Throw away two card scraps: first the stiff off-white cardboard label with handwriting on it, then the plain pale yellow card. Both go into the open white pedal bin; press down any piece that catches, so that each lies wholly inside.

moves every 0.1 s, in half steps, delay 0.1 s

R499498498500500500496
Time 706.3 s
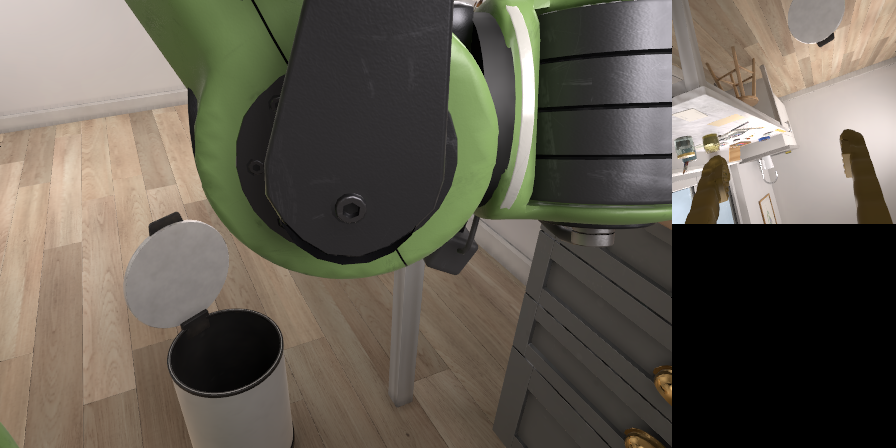C534 R508541355470538588405490472096e449412290

R502502508500496496500
R507506521501490486491
R512512534501484477500
R514514542501482472493
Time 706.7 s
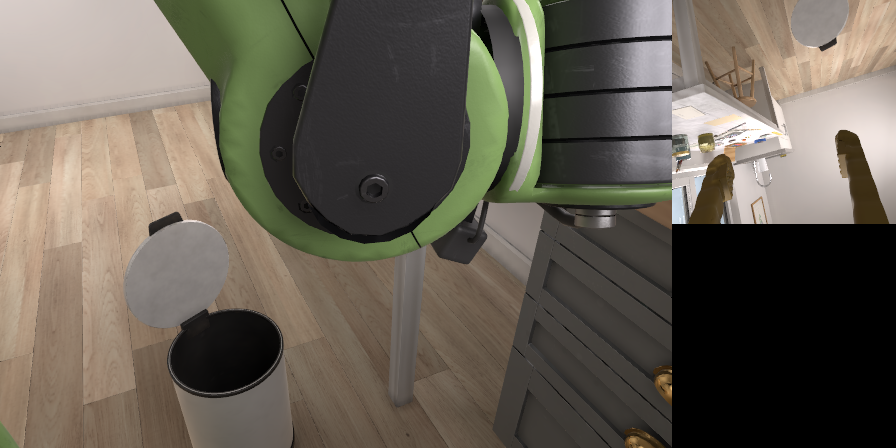C534 R509543359468540586406499466087e450412292

R516516546500482470500
R514516547500480470494
R514514547500480470500
R515514549500480470494
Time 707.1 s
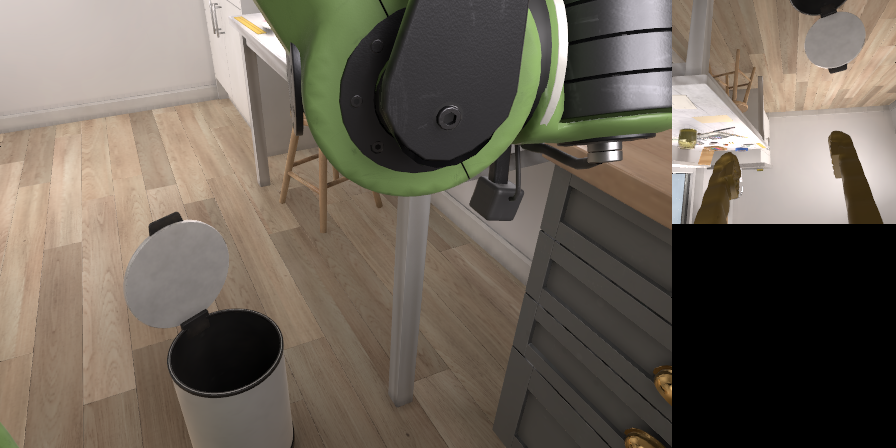C534 R512546370465548581414518452077e451413297

R517516548502478470500
R517516548500478470493
R517516548500478470500
R513514550500478470493
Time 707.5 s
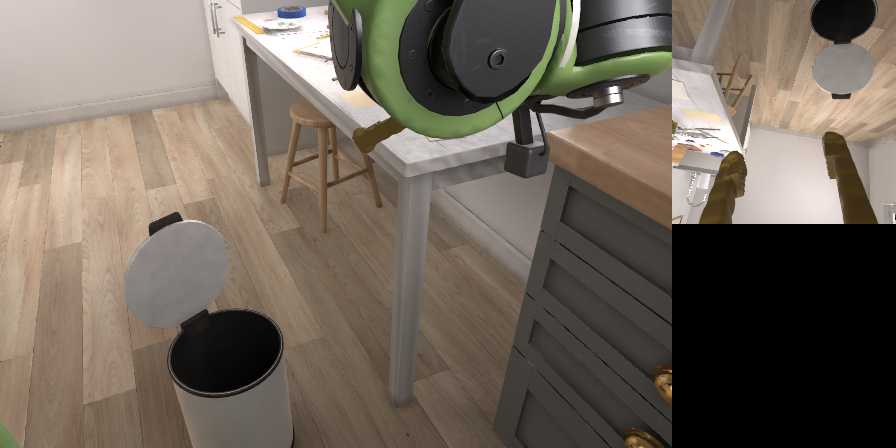C534 R516550381464555575429535439065e453415303

R517516548500478470500
R515516549499478473494
R515514549499478473500
R516516550499476473494
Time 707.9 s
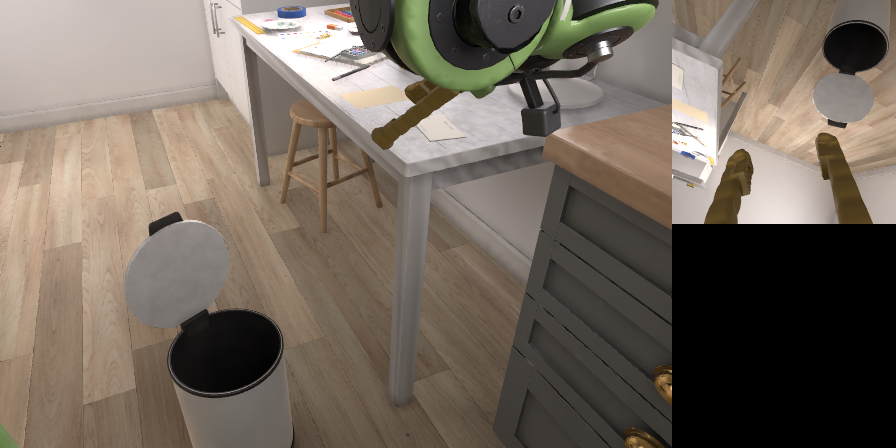C534 R519554392463563568448547428055e454416309

R515516549499476473500
R517516548497476474494
R515514549497476474500
R515514549497476474494
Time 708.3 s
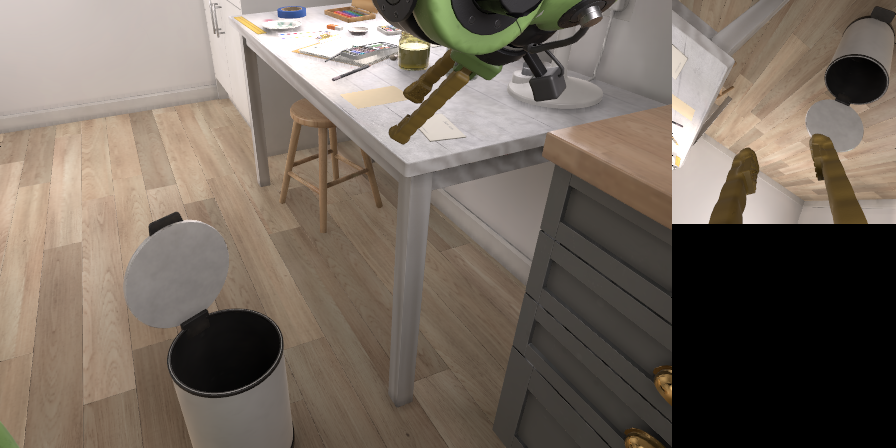C534 R522557403464572560472553420045e456418315

R515514549497476474500
R516514550497476474494
R515514549497474474500
R515514549497474474494
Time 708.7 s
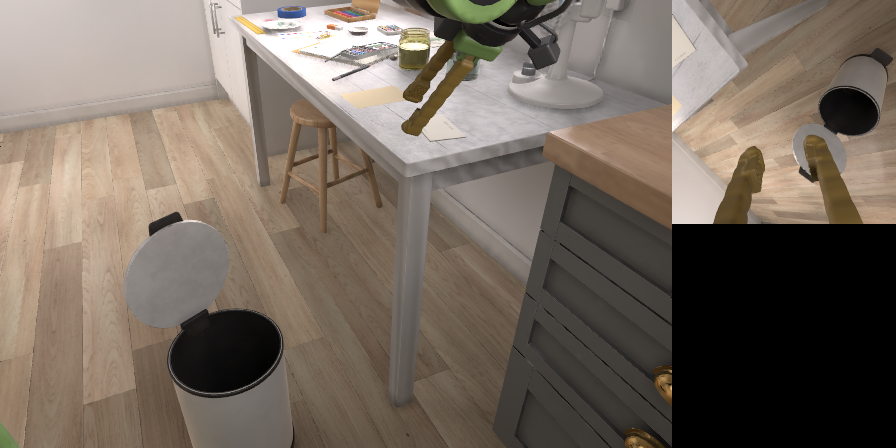C534 R526561413468579552497554416035e457420322

R516514550497474474500
R515514549496476475494
R515514549496476475500
R515514549495474473494
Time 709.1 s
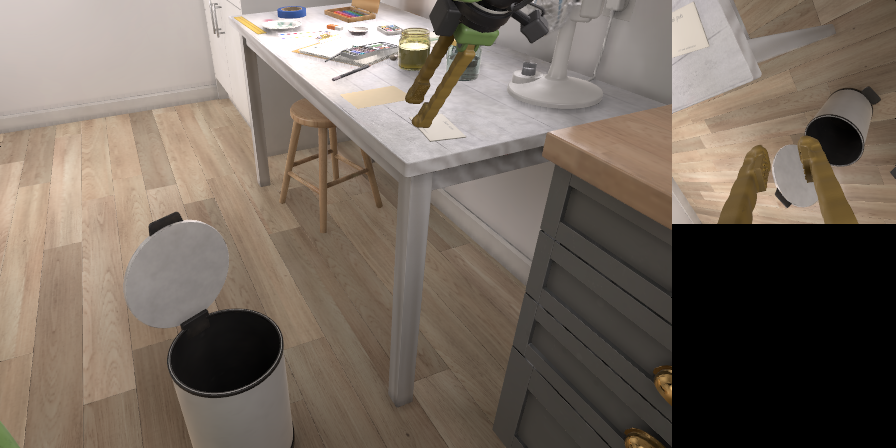C534 R529565424474586544522549416025e457423328

R516514550495474473500
R516512550494474476494
R516512550494474476500
R518512549494474476494
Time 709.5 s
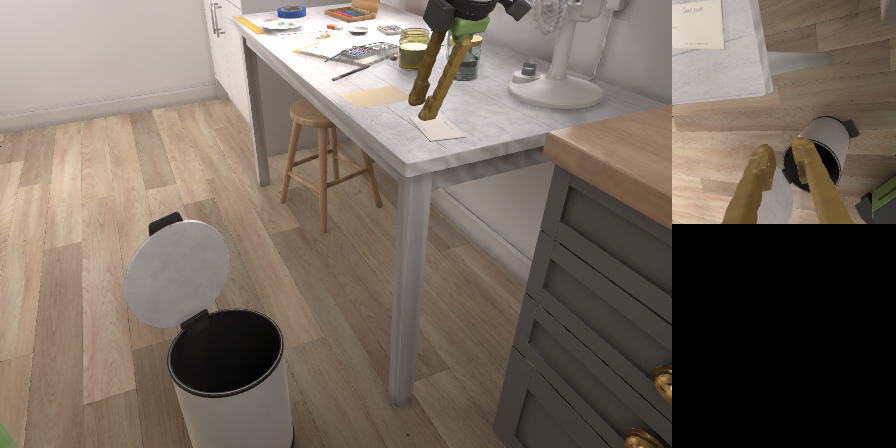C534 R532568435482592535546539420015e457426336

R512512548494474476500
R515512549493474474497
R516512550491476475500
R515510549492474477495
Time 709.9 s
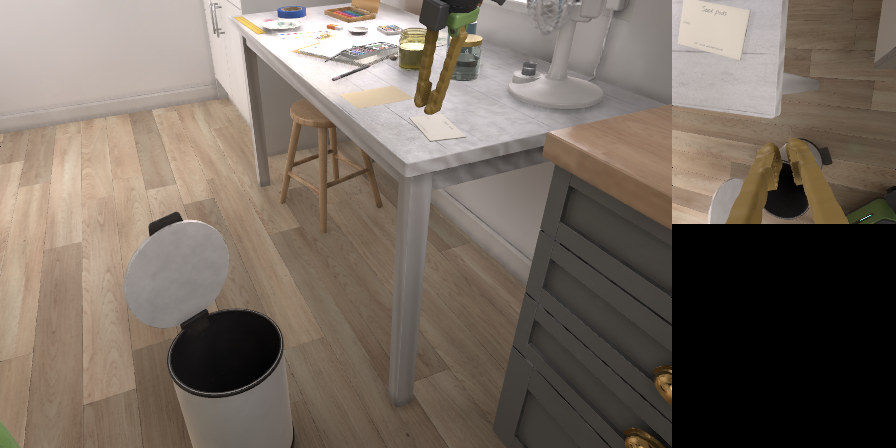C534 R535571446493596527566525429005e457430344

R516512550492474477500
R516510550491474475500
R513510550491476475500
R515510549491474475500
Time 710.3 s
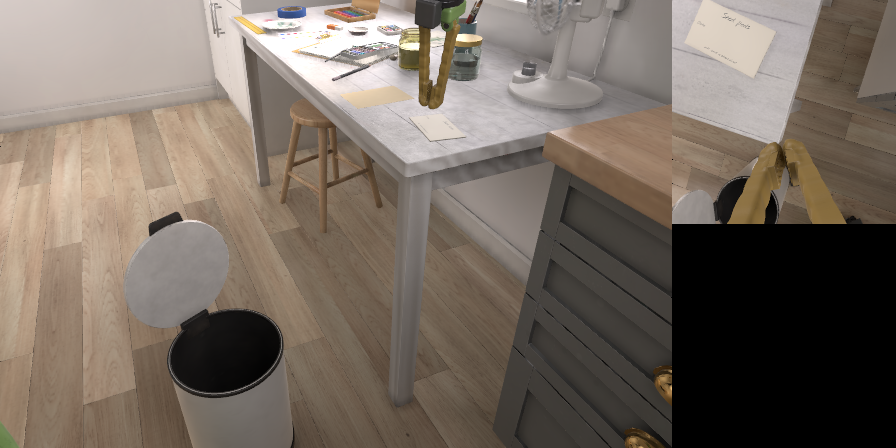C534 R539574457505598520581508442000e457435352

R515510549489474476500
R516510550489474476500
R514510551489476476500
R515508549489476476500
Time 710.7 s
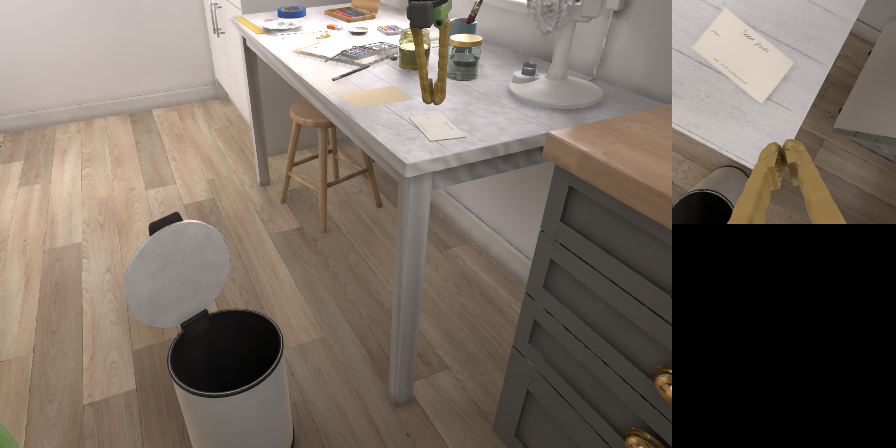C534 R542577468518597514590489459000e456441360

R513508550489474476500
R513508550489474476500
R514508551489476476500
R516508550489476476500
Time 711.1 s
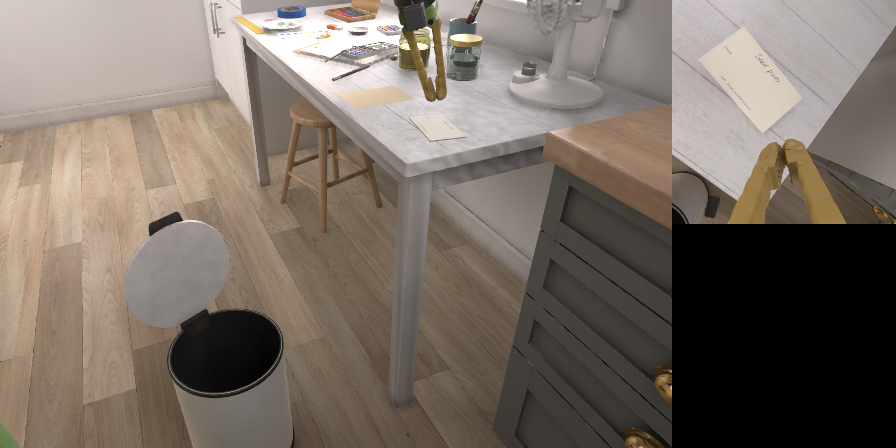C534 R545579479532594511593471477000e455447368

R513508550488476477500
R512506548487476475500
R512506551487476475500
R513508550487476475500
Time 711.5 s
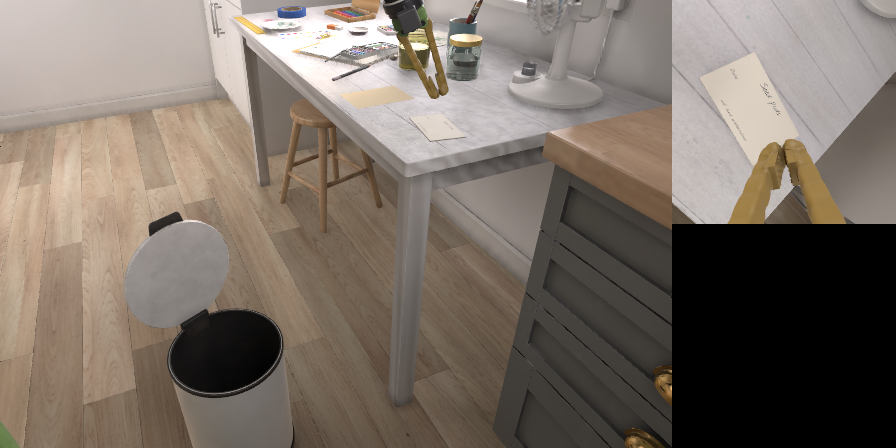C534 R548581489545589508589455497000e453454375

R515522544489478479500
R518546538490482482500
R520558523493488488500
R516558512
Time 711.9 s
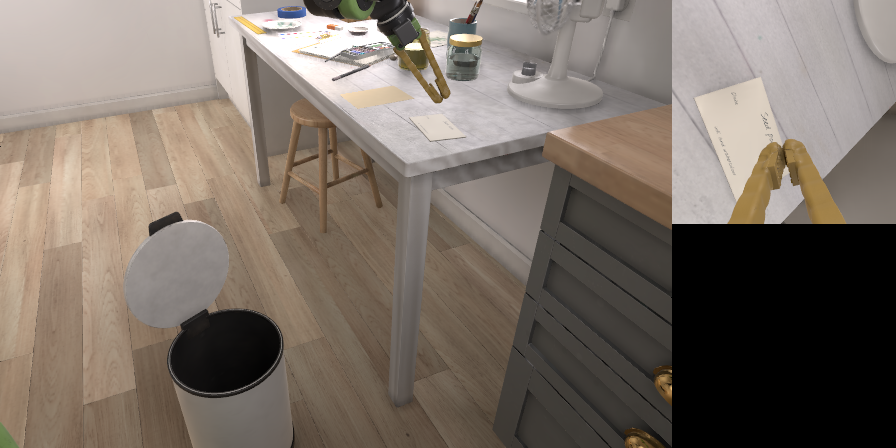C534 R551590497555583508582444512000e454465383

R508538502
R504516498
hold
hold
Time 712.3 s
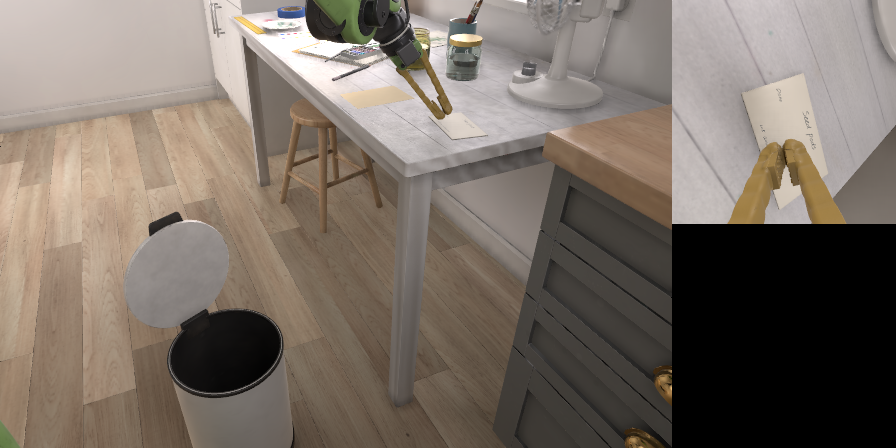C534 R553595498556583509582444513000e455469385

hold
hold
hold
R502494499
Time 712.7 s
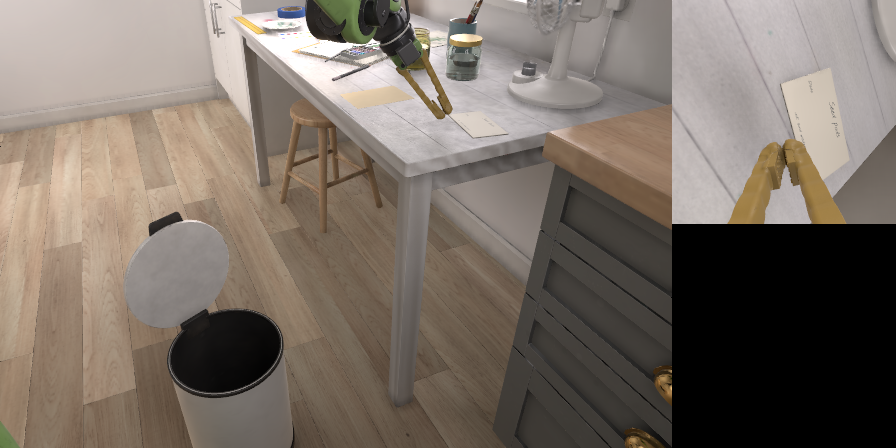C534 R553595498556583509582444513000e455469384

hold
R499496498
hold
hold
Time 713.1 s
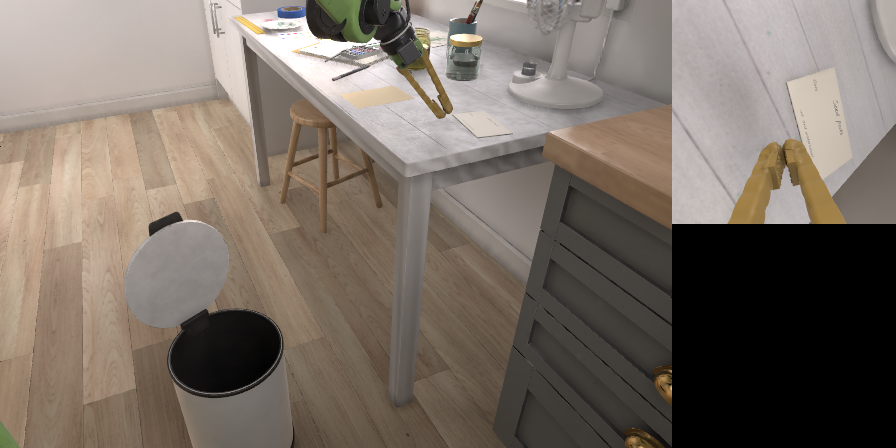C534 R553595498556583509582444512000e455469384

R534496504500504500500
R570496507499506498500
R593500511501508497500
R590496510502508499500
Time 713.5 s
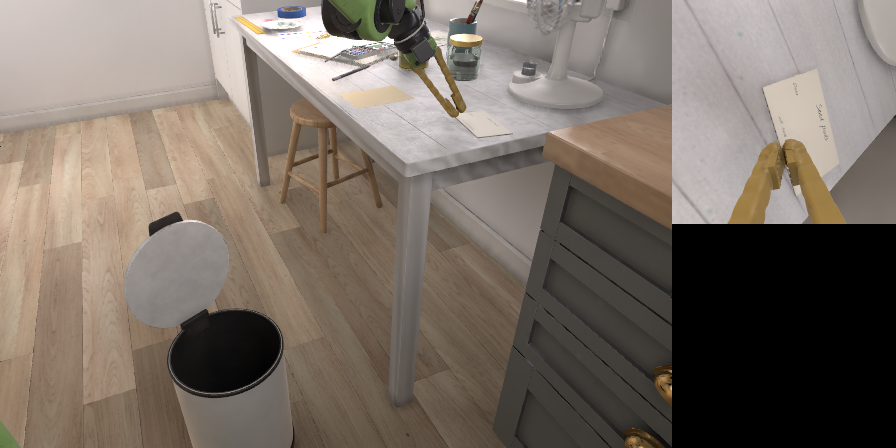C534 R564595499556582506582443510000e460476386

R578496510502508499500
R562498505501506497500
R531496503
R513496500
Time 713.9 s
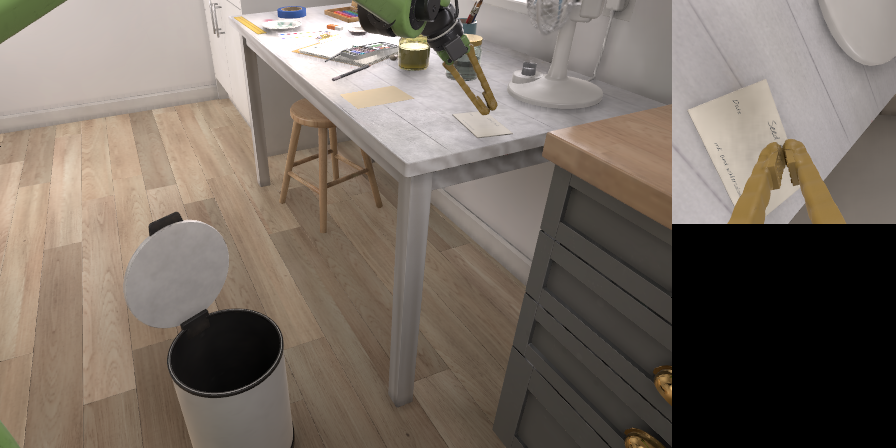C534 R577595501557582504582443506000e466487387

hold
hold
hold
hold
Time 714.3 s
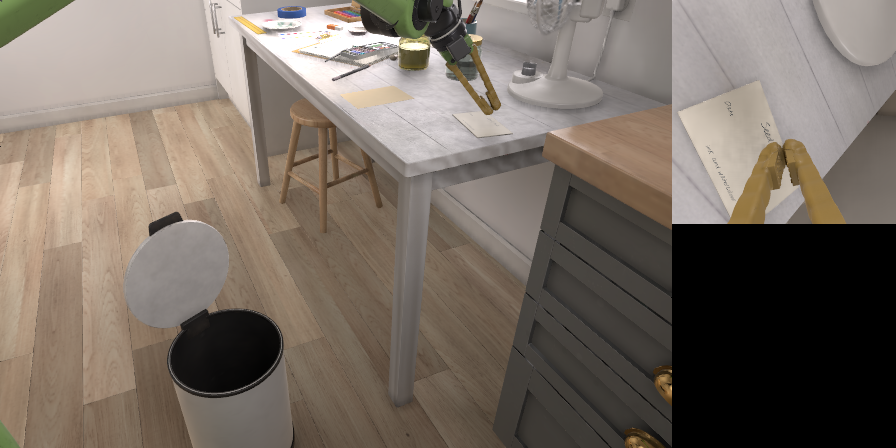C534 R578595501557582504582443506000e466486387

R500500500
R500504500
R500508500
R500510500
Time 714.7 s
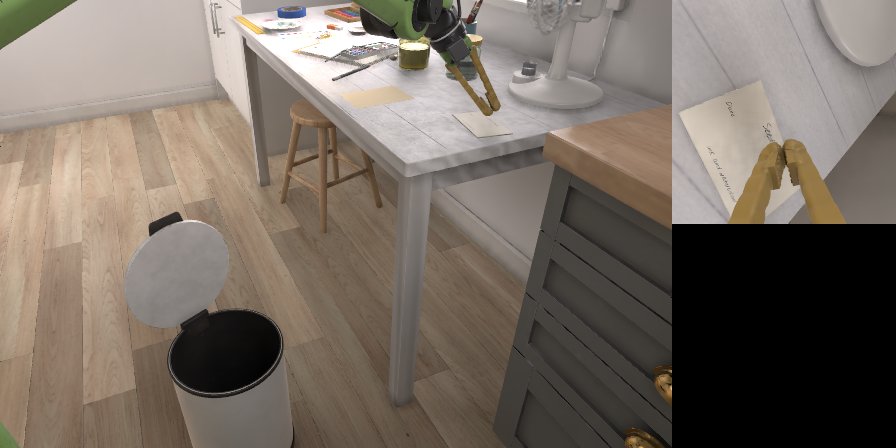C534 R578596501557582504582443506000e466487387

R499510498
R499508498
R500508500
R500508500
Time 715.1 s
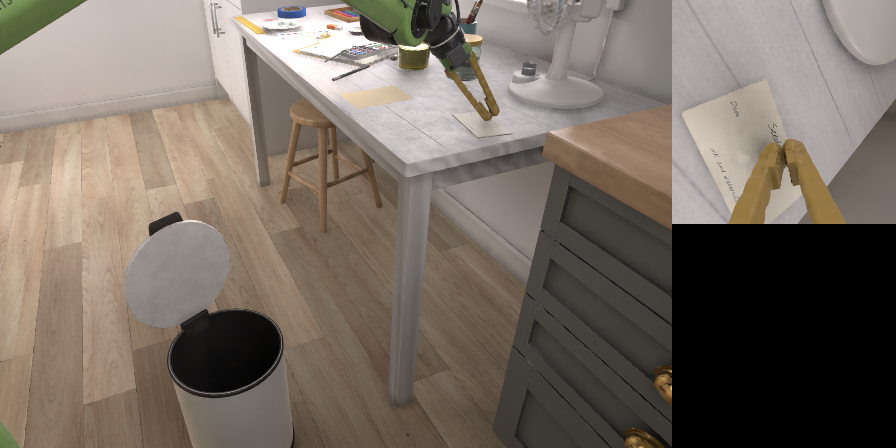C534 R578599501557582504582443506000e467489387

R500510500
R501508497
R502510499
R499498498
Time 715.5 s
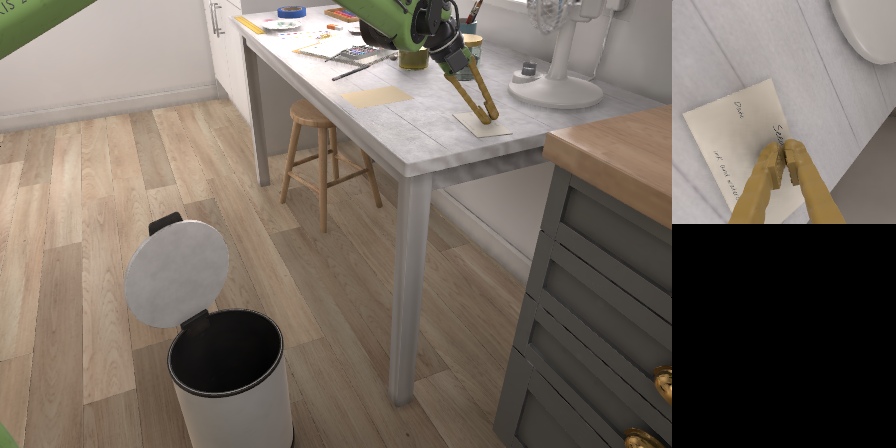C534 R577600501557582504582442506000e467490388

hold
hold
hold
hold
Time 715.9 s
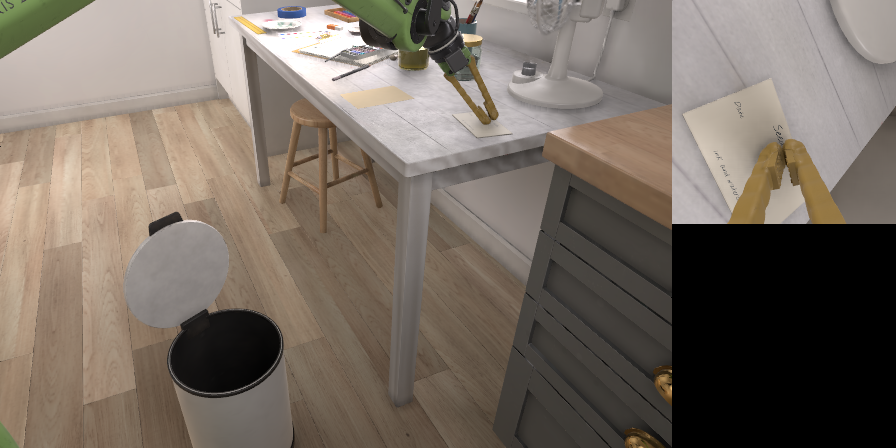C534 R577600501557582504582443506000e467489388

hold
R503502501
R497504499
R472506486
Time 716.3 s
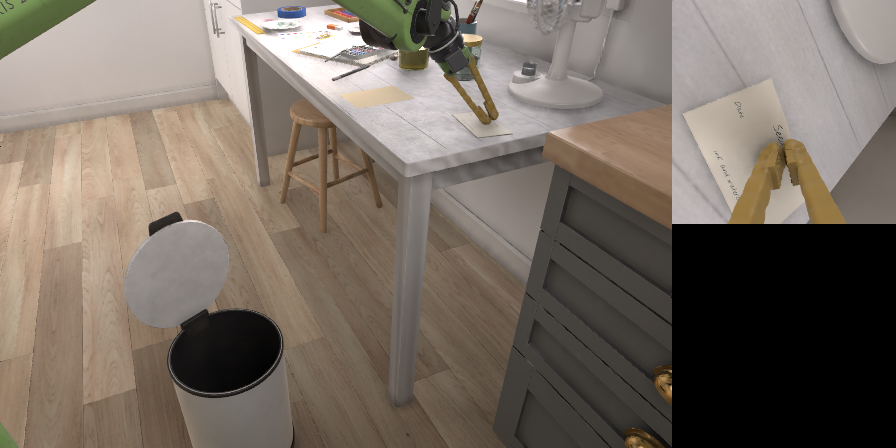C534 R577600501557582504582442506000e467490388

R440506473
R416506464
R408506461
R402506458
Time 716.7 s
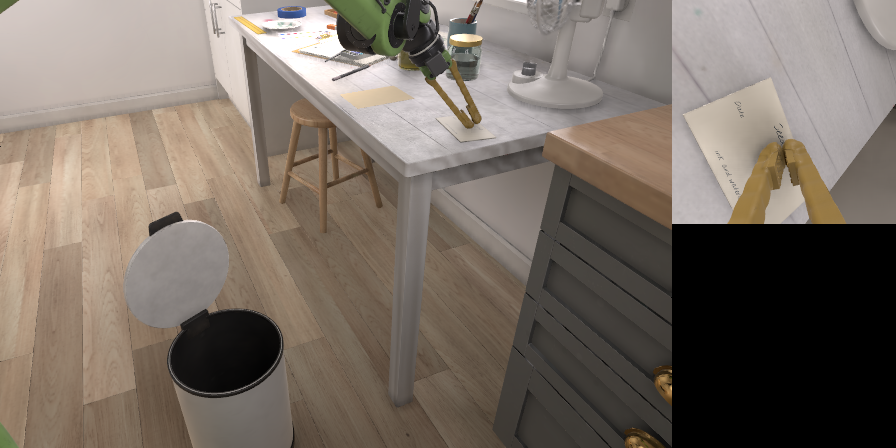C534 R563600494558581505581442506000e460475385

R402506458499502503500
R402508458
R404508457
R407508459
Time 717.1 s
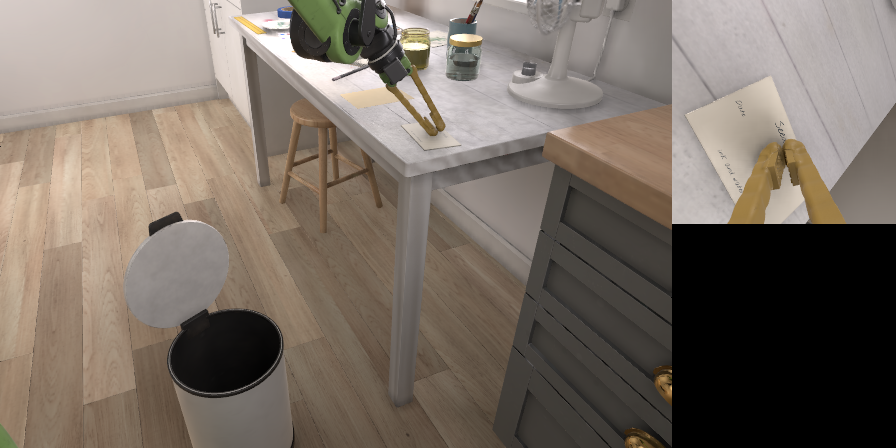C534 R543600486558581505581442505000e451463383

R411508462
R425508468
R438504474
R464490483
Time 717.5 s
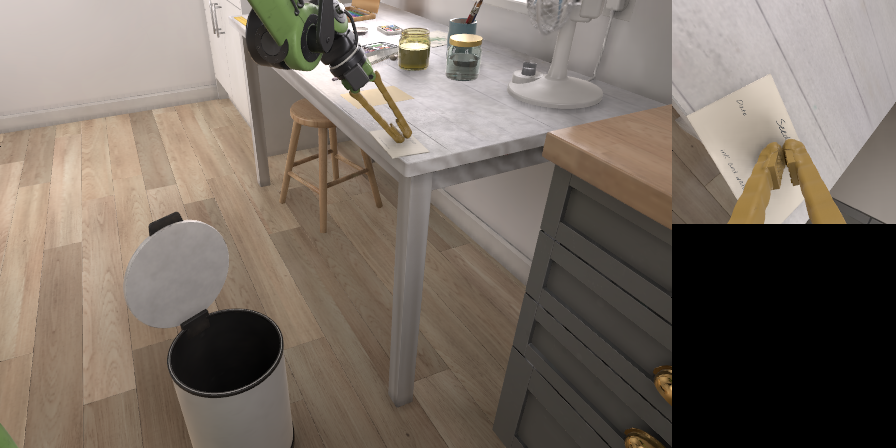C534 R528600479558581505581442505000e444455381

R485476492
R498476496
R499486498
hold
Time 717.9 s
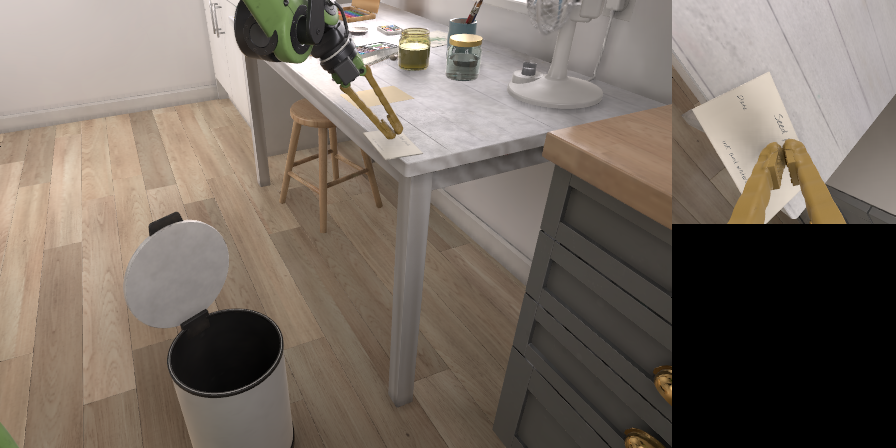C534 R526597478557582504582443505000e443452379

hold
R489494492500500488510
R481494485501500477519
R472492481502500467500
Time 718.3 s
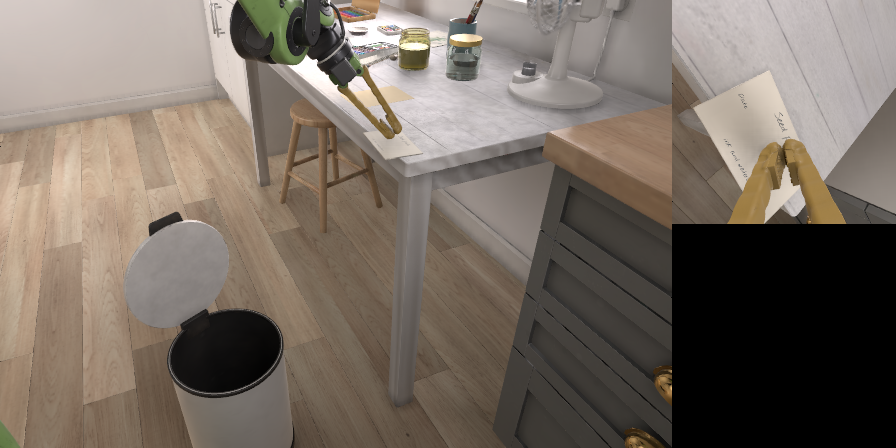C534 R524596477563577504577437505002e441452380

R471492480502500462527
R468490479502500462500
R468490479502500462522
R469490476501500461500
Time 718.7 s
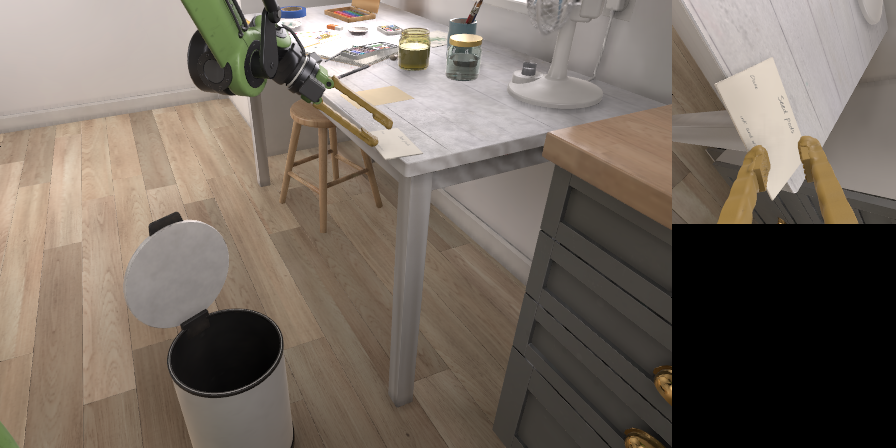C534 R518595472581558506558418504035e434454384

R468494479501502461516
R474512485502502462500
R484532491502502462516
R500542496502500467500
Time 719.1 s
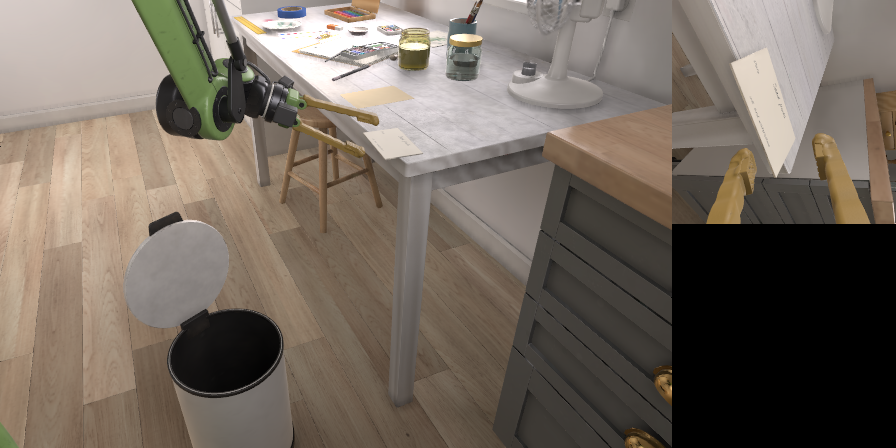C534 R513598469594533507533406502057e430466393

R515542499502500474500
R536526499500502484500
R544508501501502493460
R534494500500500500460
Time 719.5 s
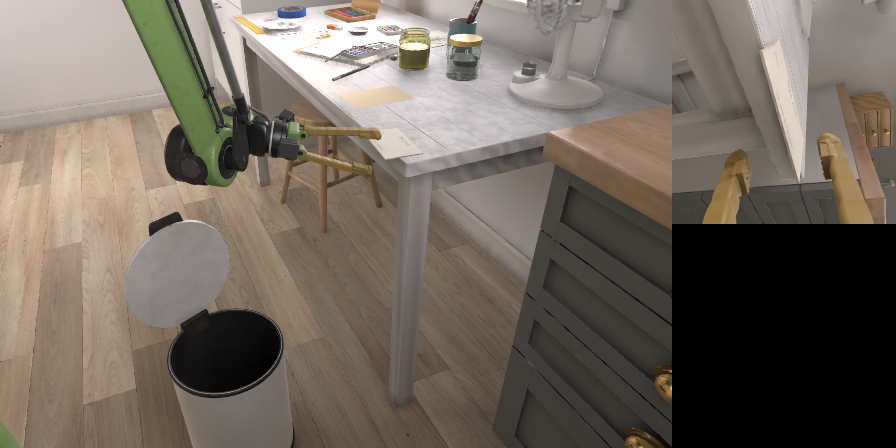C534 R519604469598520506520402501059e433479399

R512490500501500502460
R500488500500500500500
R499488498500500500460
R499488498500500500460
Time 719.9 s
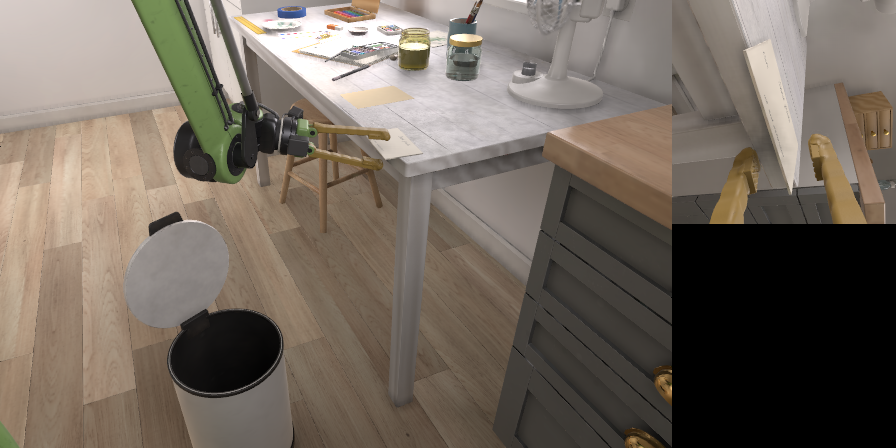C534 R520602470598521506521402501035e434477398

R499488498500500500465
R499490498
hold
hold
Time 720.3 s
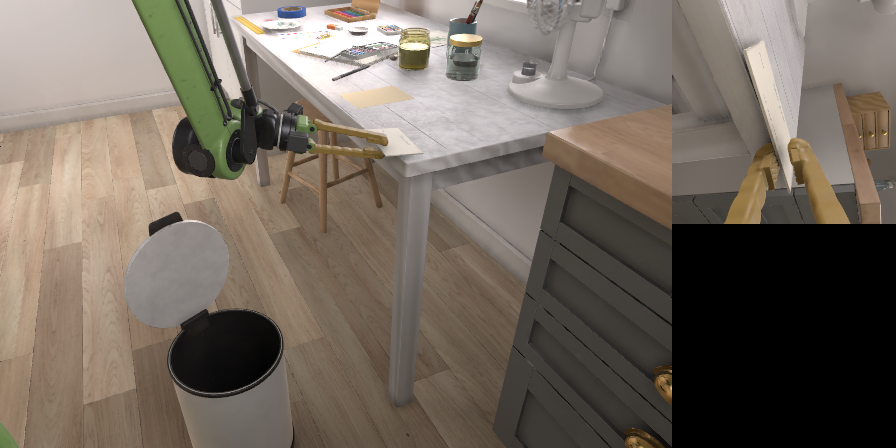C534 R520601469598521506521402501002e434476397

hold
hold
hold
R499464498
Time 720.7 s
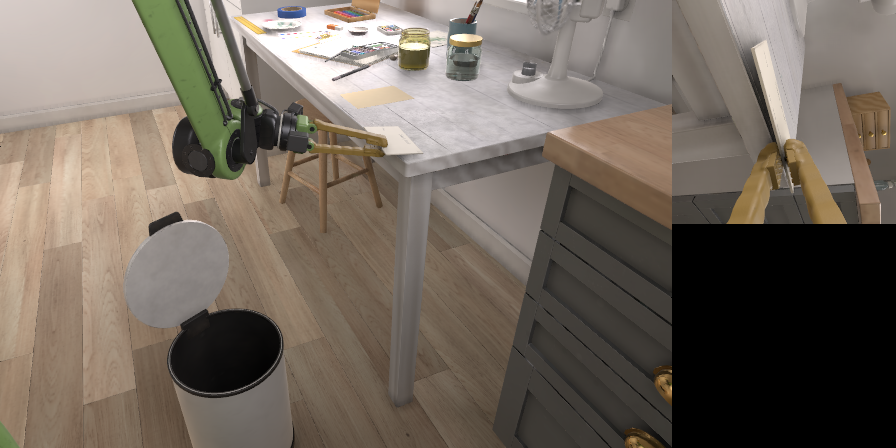C534 R520601469598521506521402501001e434476397

R494430497
R466422484497496506500
R438440474492490514500
R416472466486488521500
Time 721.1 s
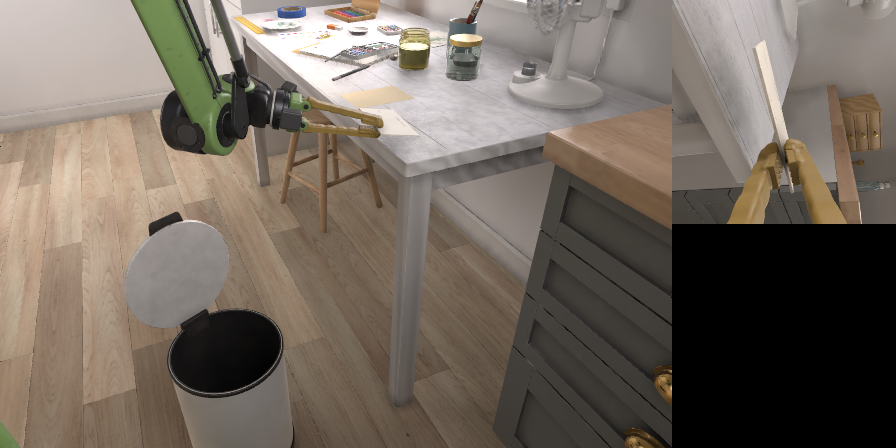C534 R514587467596526509525403505001e429461390

R412506464482488526500
R422536470477488529500
R434548475475488530500
R445558478475488530500
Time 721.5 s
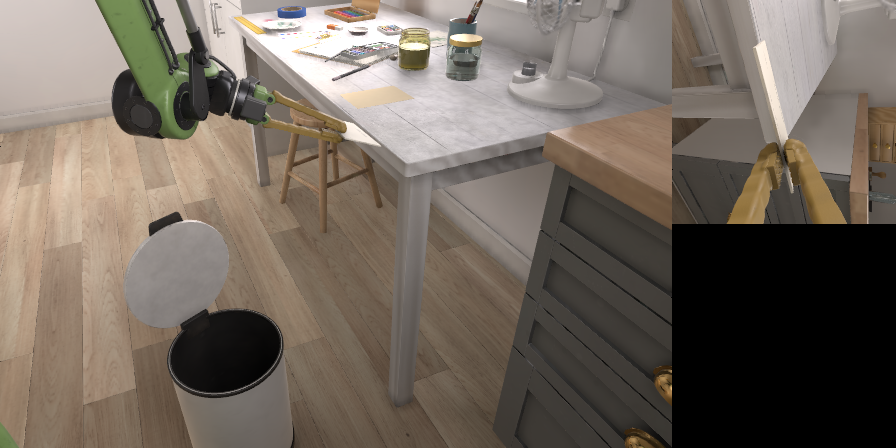C534 R498593461589545512542412522001e423451385

R448562480475488530500
R454564482475490530500
R456566483475490530500
R456566483475488530500
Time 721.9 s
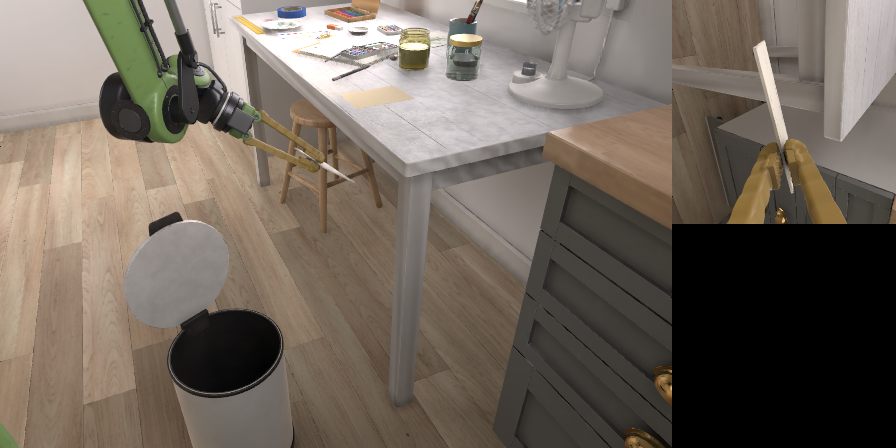C534 R487606457577563509555427541001e422452386

R458568482475488530500
R459566484477488529500
R459566484477488529500
R459566484477486529500
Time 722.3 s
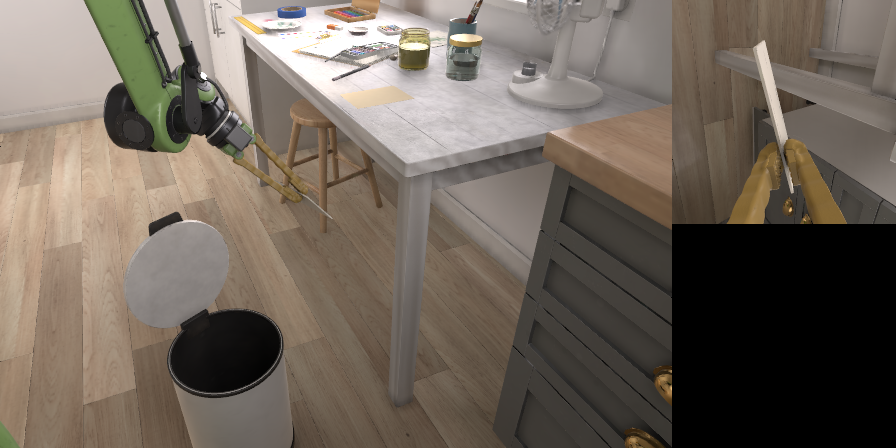C534 R479621454562578503563447557001e423456388

R459566484477486529500
R459564484477486529500
R459564484477484529500
R459564484477482529500
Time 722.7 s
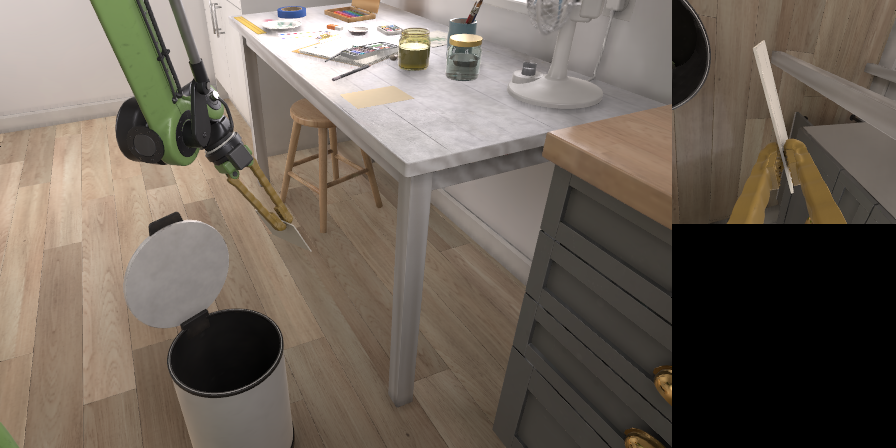C534 R470635450546589495563471572001e425462392

R461562483479482528500
R461562483479482528500
R462562484481482528500
R462560484481482528500
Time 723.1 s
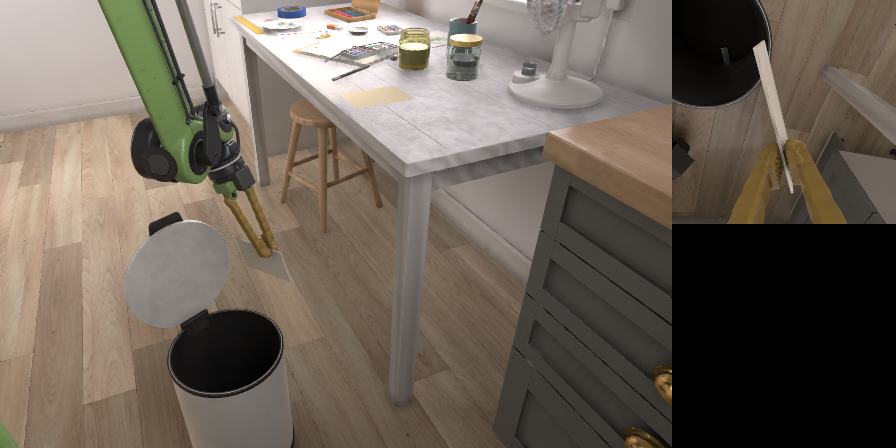C534 R462649447529595487556494583001e427471397

R462558484481482528500
R462558484481480528500
R462558484483480527500
R462558484486478528500
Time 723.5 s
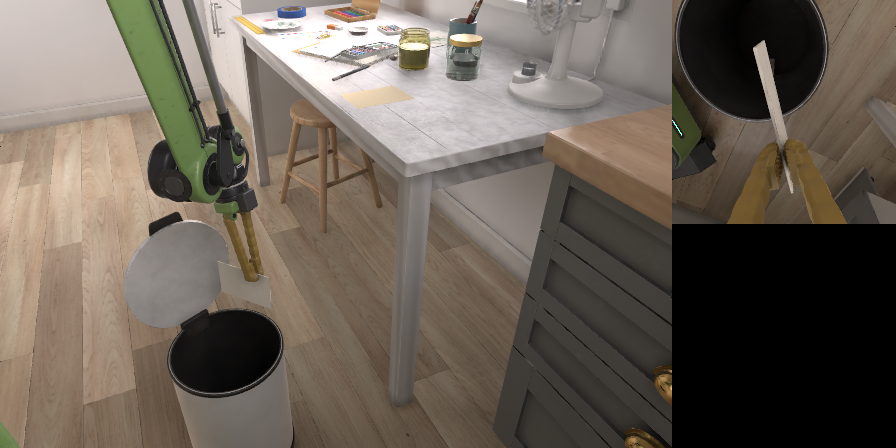C534 R454661444513596477543515589001e430483401

R462558484486478528500
R464554483486478528500
R466550484488480527500
R470544487490482524500
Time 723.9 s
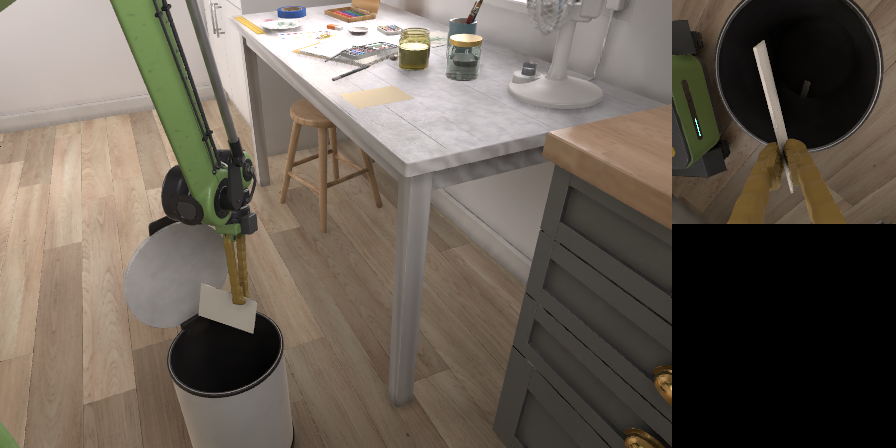C534 R446673440499595469523531592001e432495405

R476536490493486520500
R485520494497492511500
hold
hold
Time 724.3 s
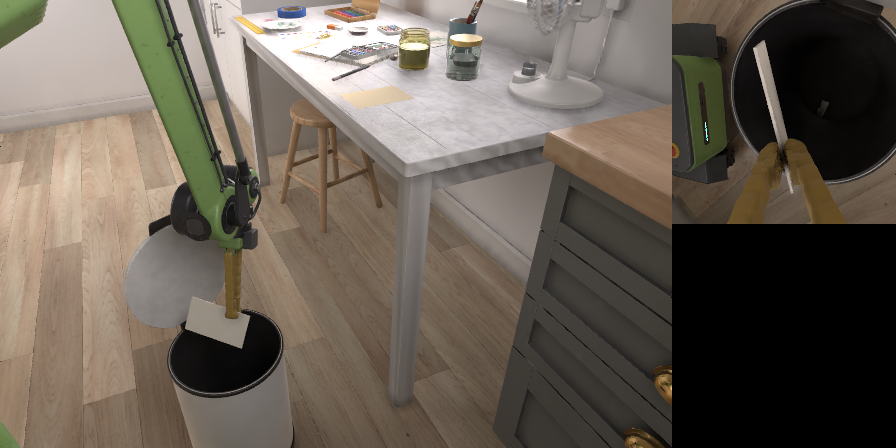C534 R443678439492593465514536592001e432501406

R500498500500500500500
hold
R500508500e503536505
R502524499e503552505
